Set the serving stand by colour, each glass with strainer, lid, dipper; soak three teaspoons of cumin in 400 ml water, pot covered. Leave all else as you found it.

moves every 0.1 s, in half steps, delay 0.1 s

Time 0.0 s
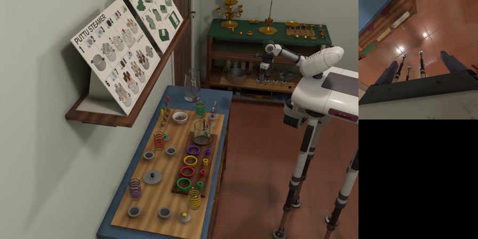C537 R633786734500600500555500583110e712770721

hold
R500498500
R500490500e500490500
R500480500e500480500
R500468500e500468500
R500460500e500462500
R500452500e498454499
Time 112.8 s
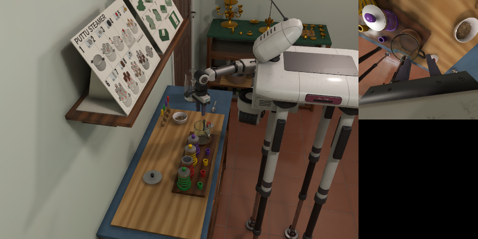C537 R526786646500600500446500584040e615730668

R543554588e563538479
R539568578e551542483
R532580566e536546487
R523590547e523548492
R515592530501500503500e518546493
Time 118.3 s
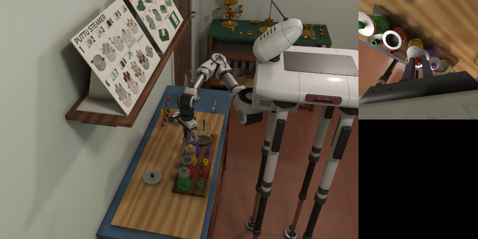C537 R502784582500600500446500584018e546719664

R511520404
R509524428
R505526459
R503522484
R502516496
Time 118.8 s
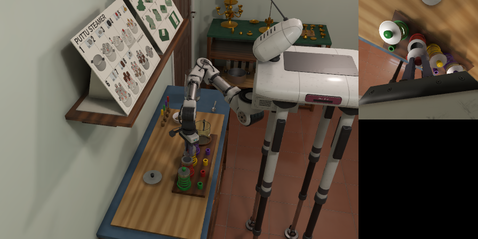C537 R504790564500600500446500584018e526718651

R500508500
hold
hold
hold
R491510496
R482520492502500501500
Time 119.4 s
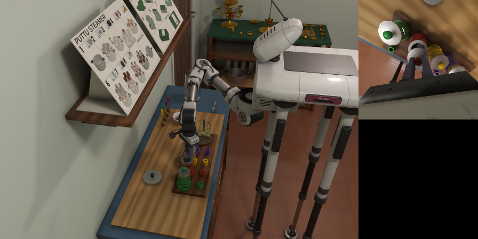C537 R504792564500600500446500584018e525720651

R483528493e482506486
R491530496e488504488
R498524499500500500500
R500516500
R500508500
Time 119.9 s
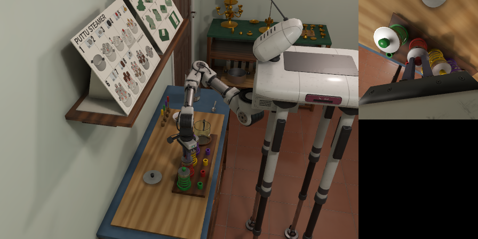C537 R501798563500600501446499584018e521721648

hold
hold
R500500500500500500519
hold
hold
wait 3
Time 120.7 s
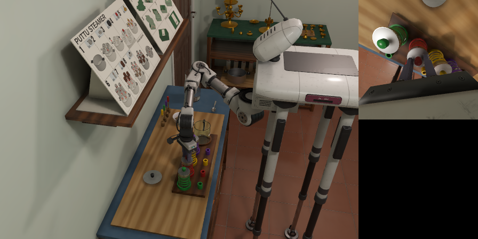C537 R501799563500600501446499584035e521722648

R500496500
R500478500
R500458500
R500448500
R499450502
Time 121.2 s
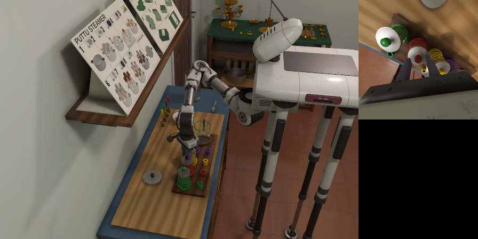C537 R501793562500600501446499584037e523719649

R499470502
hold
R501500498
hold
hold
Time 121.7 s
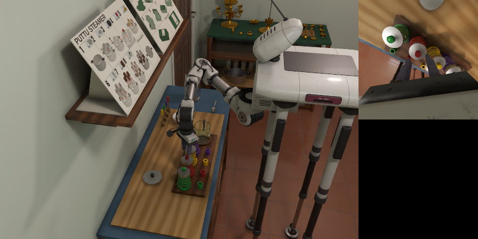C537 R501788562500600501446499584037e523718649

hold
B500499500
B499495500
B497490500
B495484500
R501498503 B494478500
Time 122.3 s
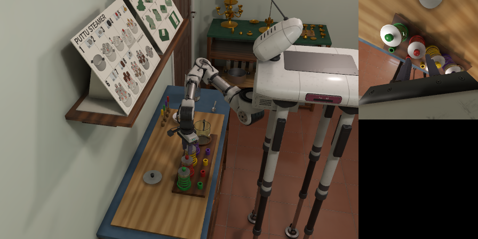C537 R503788566500600501446499584037e525718652

B493473500
B492469500
B491465500
B490462500
B489459500
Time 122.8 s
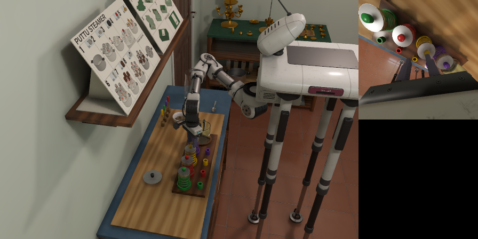C537 R510788581500600501446499584037e533718667

B489457500
B489455500
B488455500
B488455500
B488455500
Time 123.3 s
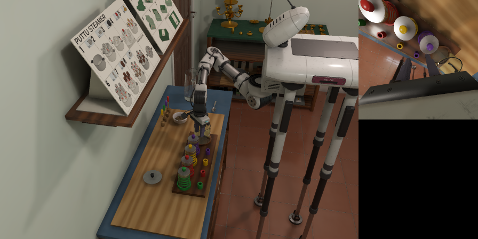C537 R521788602500600501446499584037e543718688

B489456500
B489459500
B490462500
B491465500
B492469500
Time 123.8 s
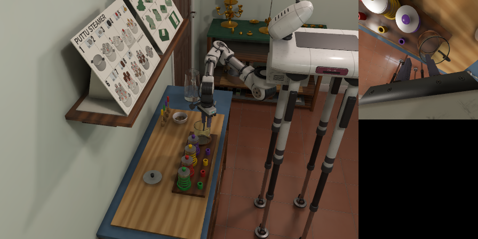C537 R530788619500600501446499584037e551718704

B493474500
B494479500
B496484501
B498489500
hold
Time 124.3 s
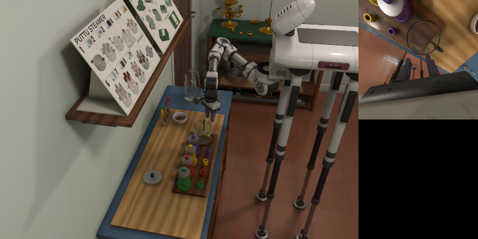C537 R535788630500600501446499584037e557718715

hold
hold
hold
hold
R487492516500500500497
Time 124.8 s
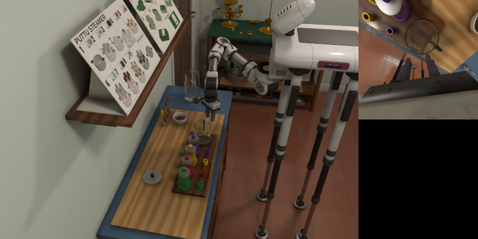C537 R535788630500600501446499584037e557718717

R470486535
R451486559
R439492576e541514537
R431498584e541514537
R428502587e536516533
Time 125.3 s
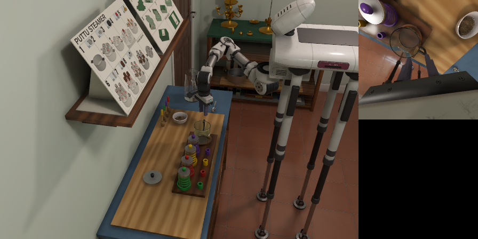C537 R525785643500600501446500584034e563720723

R426504586499500502500e528518525
R426506586e524518521
R428506587e517518516
R428508587e509516510
R429506585500500500500e502514505
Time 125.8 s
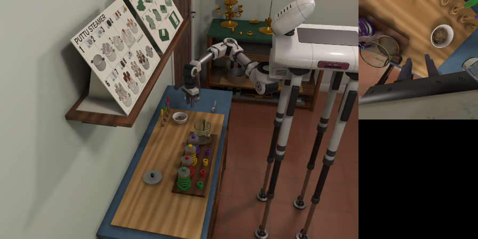C537 R507787666500600500446500584034e570725729

R429506585e497518503
R428506587e492516499
R426508586499500502500e488518497
R427510584e482516492
R427512584e477514488
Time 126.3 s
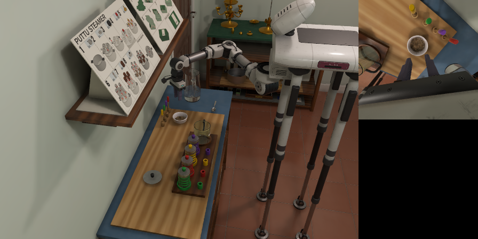C537 R489788688500600499446501584034e569729729

R430514581
R438516573
R453516554
R469516532
R485514515
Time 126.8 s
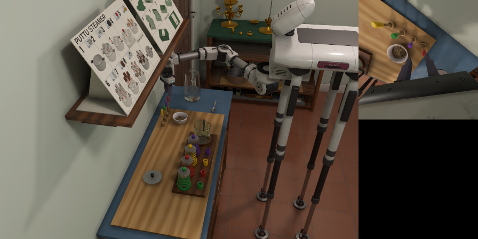C537 R474792706501600499446501584034e562734726

R493512506
hold
hold
hold
hold
R505514509
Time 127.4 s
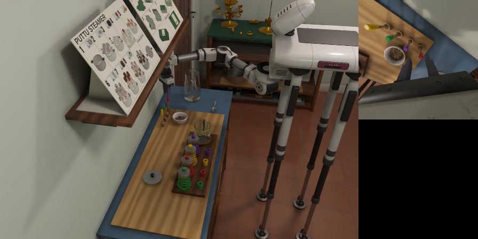C537 R473794708500600500446500584034e561736725

R508532517
R507550514e508516508
R502556505502500501500
R500548500
R500534500
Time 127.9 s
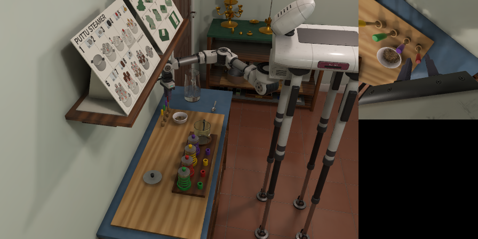C537 R474804710500600501446499584034e562739727

R500518500
hold
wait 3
R500500500500500500475
hold
hold
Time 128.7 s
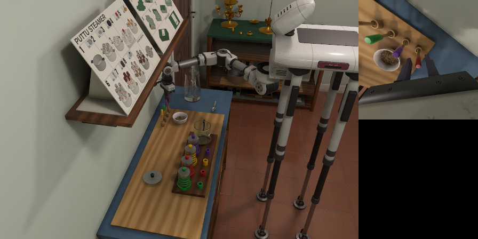C537 R474807710500600501446499584034e562741727

hold
hold
hold
R500498500
R500484500500500500495
R500466500
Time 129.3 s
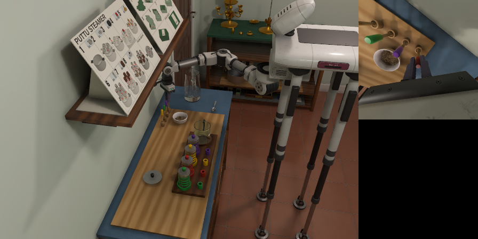C537 R474807710500600501446499584013e562741727

R500450500
R502442496
R508440475e505462498
R519440450
R527448422
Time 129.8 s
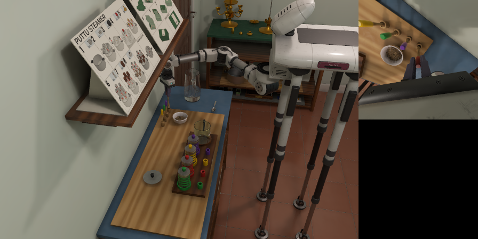C537 R474795708500600501446499584013e563736726

R533456408499500497500
R535466399e497474492
R535470398498500499504e492472488
R535472398500500500500e489472484
R535474398e483476479
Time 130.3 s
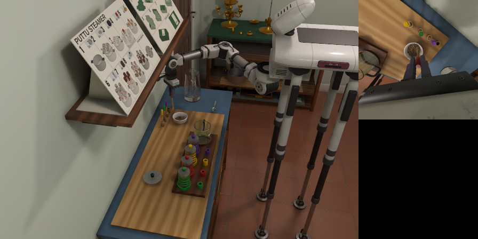C537 R482785685500600501446499584013e563728725

R536476396
R536476396
R536476396e472480468
R535476398e470476463
R533476397e469476461
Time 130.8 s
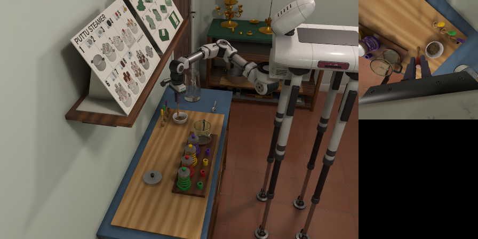C537 R491778658500600501447499584013e558722719

R533476397e466480457
R535476398e464480452
R535476398e466478448
R535476398e462484442
R535476398e454506439
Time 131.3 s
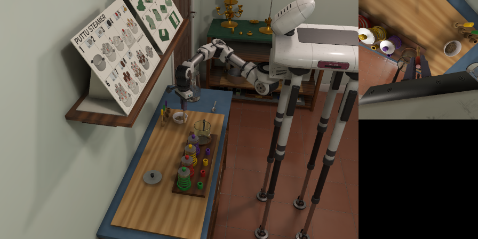C537 R499772632500600501447499585013e549716707

R535476398e452512434
R533476397e459498428
R533476397e466484422
R535476398e472478418
R535478398e475480415
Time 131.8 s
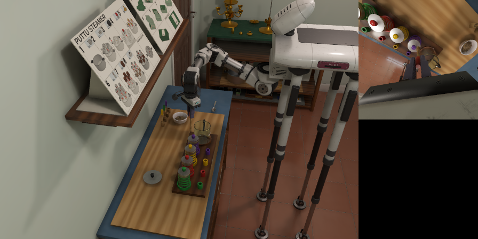C537 R509765603499600500447499585013e537714685

R534480395e477484412
R534488395e472506408
R534502395e470526407
R532524401e476530409
R531544409e484526417
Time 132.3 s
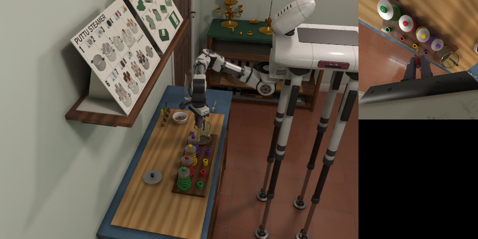C537 R518763576500600500447500585013e531716662

R526570424e486532435
R520586443498500499500e486540451
R511594465e487546470
R506586481e489542484
R503564493e493528495
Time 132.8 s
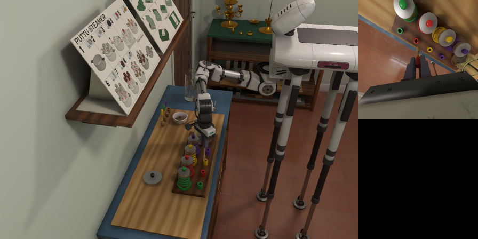C537 R523782560500600500446500584013e528726650

R501540498500500500500
R500522500
R500514500
hold
hold
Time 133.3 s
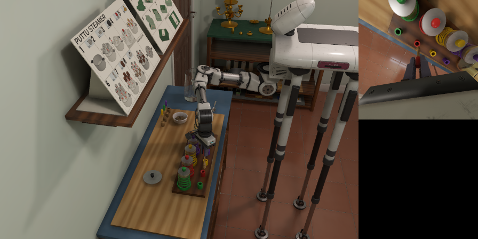C537 R523790560500600500446500584013e527728650

hold
R493510491
R487520484
R488532486
R493536495
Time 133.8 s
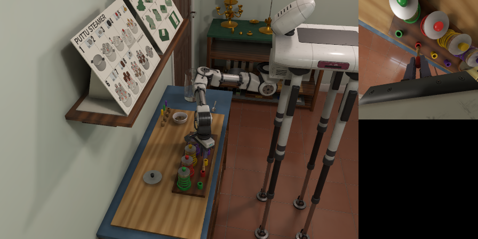C537 R521793558500600500446500584013e527730648

R500538500
R500534500e498514495
R500528500e499508497
R500520500
R502510501
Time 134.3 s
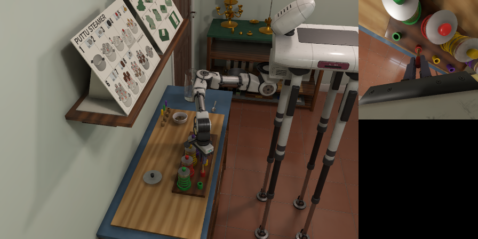C537 R521802558500600500446500584013e526734647

R500504500
hold
hold
hold
hold
R500500500500500500521
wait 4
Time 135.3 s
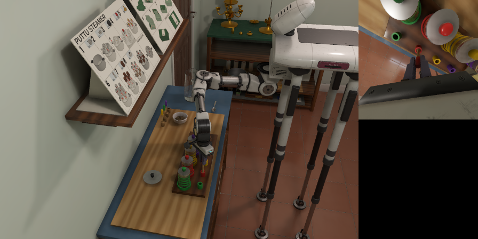C537 R521803558500600500446500584027e526735647

hold
hold
hold
R500492500
R500478500
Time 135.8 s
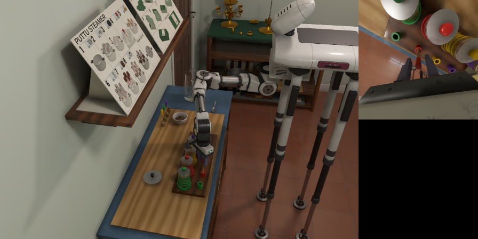C537 R521802558500600500446500584034e526735647

R500464500
R500454500
R496442509e505468509
R488428523e507458520
R475428548
